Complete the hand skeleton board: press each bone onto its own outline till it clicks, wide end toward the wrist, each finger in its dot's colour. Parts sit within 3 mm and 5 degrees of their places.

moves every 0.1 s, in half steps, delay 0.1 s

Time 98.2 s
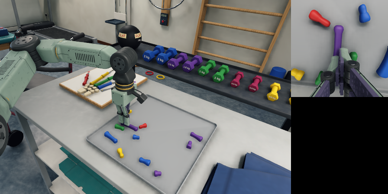C533 R485620390500600500451500413000e399566415

R494502518
R495502513
R498502510
hold
R499494503
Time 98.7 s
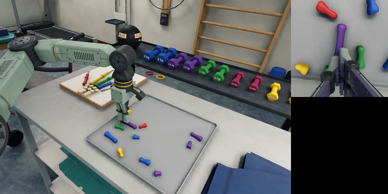C533 R484620393500600500451500413000e397566415

R500486500500500500524
R511480495
R521478489
R525482487
R520486490
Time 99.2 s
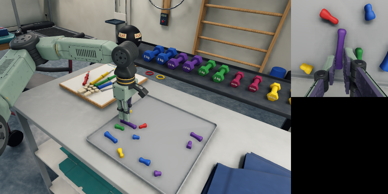C533 R487616392500600500451500413017e399564414

R513490495
hold
hold
hold
R499510498502510499492
R499522498502516499500
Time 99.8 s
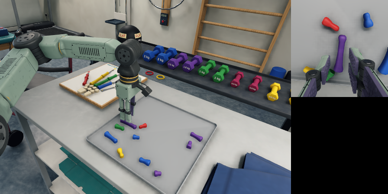C533 R489614391500600500451500413030e402563414

R499534498500512500500
R500538500
R500530500
R500516500
hold
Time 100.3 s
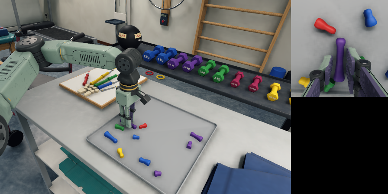C533 R489622391500600500445500417022e402567415

hold
R500500500500500500478
hold
hold
hold
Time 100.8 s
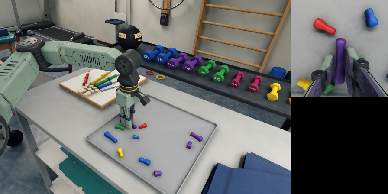C533 R489622391500600500445500417015e402567415

hold
hold
R500498500
R500488500
R500476500
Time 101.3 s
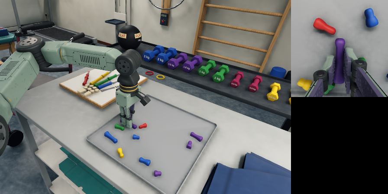C533 R489622391500600500445500417013e402567415

R500464500
R500458500
R500464500
R500476500
R500488500
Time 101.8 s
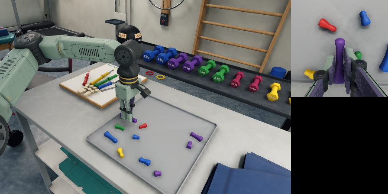C533 R489614391500600500445500417013e402563414

hold
hold
R493490514500490500500
R485480532500478500500
R473476555500464500500
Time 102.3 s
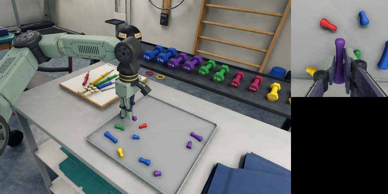C533 R488612392500600500447500415013e402561414

R465480573500454500500e455496495
R456484592500448500500
R448490606500446500500
R445494609500446500500
R444498612501446502500
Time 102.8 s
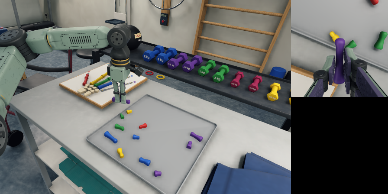C533 R479607411500600500484500401013e389560412

R446504611503448501500
R447508608503448501500
R451512600502448499500
R458516587502450499500
R470520564503458501500
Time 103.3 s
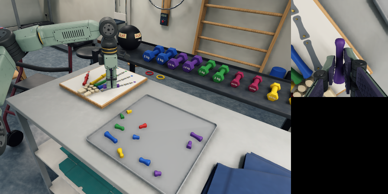C533 R465608439500600499531499405013e380560410

R478520546501464502500
R487516527500476500500
R494512511502488499500
R499506503502496499500
hold
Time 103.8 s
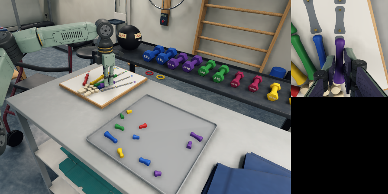C533 R459613450500600500556500417013e379562410

hold
R501508497
R501516497500498500500
R500520500
R500518500
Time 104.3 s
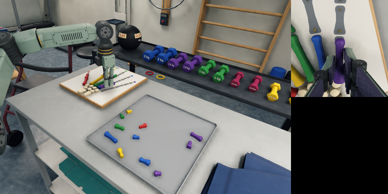C533 R459614450500600500557500418013e378563410

R500516500
R500512500
R500508500
R500506500
R500504500
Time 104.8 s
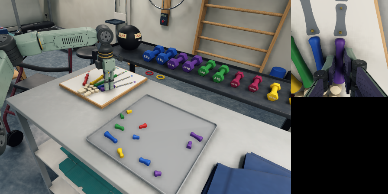C533 R459618450500600500557500418013e378564411

R500504500
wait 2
R500498500
R503494501
R510492504500496500500
R519494509500492500500
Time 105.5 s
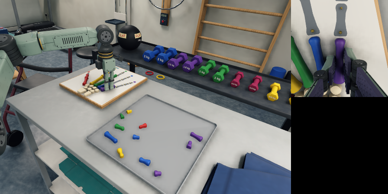C533 R459618450500600500557500418013e378564411

R517500510
R506504504
R500504500
R498504501
R498506501
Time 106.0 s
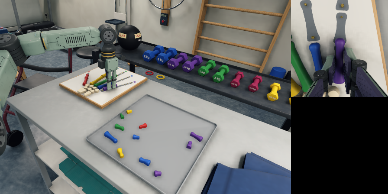C533 R462618451500600500560500420013e381564411

R498508501
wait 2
R500504500
R497500499
R490498496500504500500
R481498491500508500500
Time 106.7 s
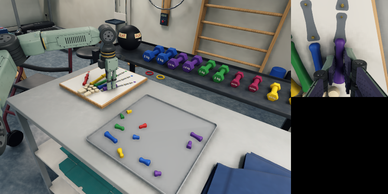C533 R462618451500600500560500420013e381564411

R484498492
R492502497
R500504500
R500506500
R500504500
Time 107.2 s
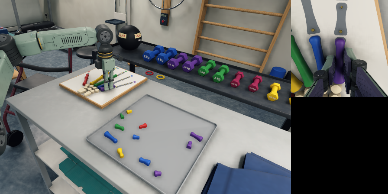C533 R459618450500600500557500418013e378564410

R500506500
hold
hold
R500512500
R500520500
R500526500
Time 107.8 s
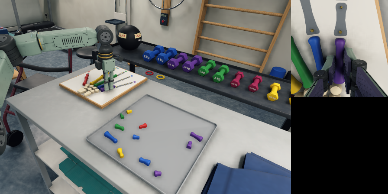C533 R459618450500600500557500418013e378565411

R500532500
hold
hold
R498520501
R498510501
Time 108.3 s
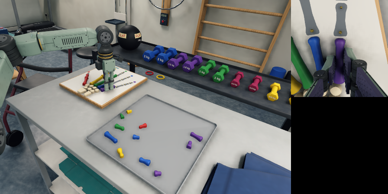C533 R459619450500600500557500418013e378565411

R500508500
hold
hold
R500500500
hold
hold
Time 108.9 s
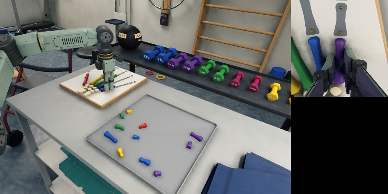C533 R459619450500600500557500418013e378565411

hold
R500500500500500500510
R500500500500500500506
hold
hold
hold
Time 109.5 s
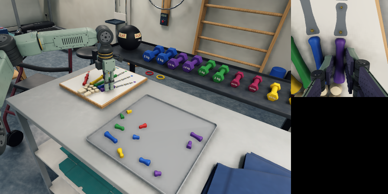C533 R459619450500600500557500418020e378564411

R500496500
R498488501
R498474501
R505460496500496500510
R520448485500486500500
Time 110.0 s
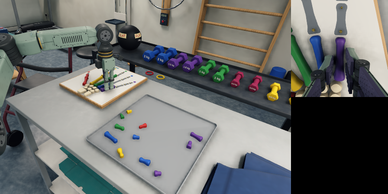C533 R459616450500600500557500418020e378563410

R543452467500472500500
R575468441500458500500
R599488420500450500500
R608500415500446500500
R606500415500444500500
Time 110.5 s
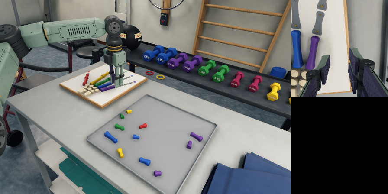C533 R473607439500600500577500437030e388556411

R609500414500444500500
R608500415500444500500
R608500415499444498500
R608500415499444498500e601510493
R605500413499446498500e604520490
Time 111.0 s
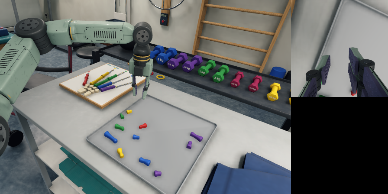C533 R502607417499600500598501482030e412550410

R609502412499444498500e607510477
R609500414499444498500e608496464
R608500415499444498500e609494455
R606500415502444499500e606496448
R604502416502444499500
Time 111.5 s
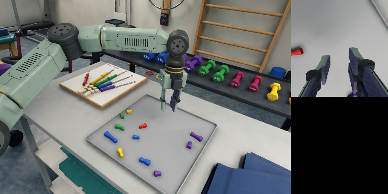C533 R529607395499600500595501531030e440551403

R593508427501446497500
R577518440499446498500
R551530462499454498500
R527536480501468497500
R510530494501480497500
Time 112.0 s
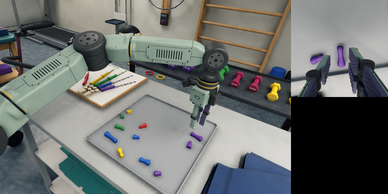C533 R551610377499600500571501571030e462553389

R502516499499488498500
hold
R500500500500500500500
R500500500
hold
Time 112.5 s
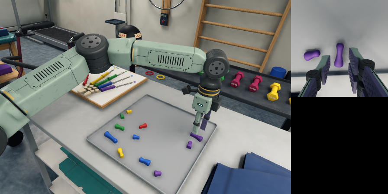C533 R552614376500600500563500577030e463555389

R499506503
R500520500
R500532500
R502536499
R500530500
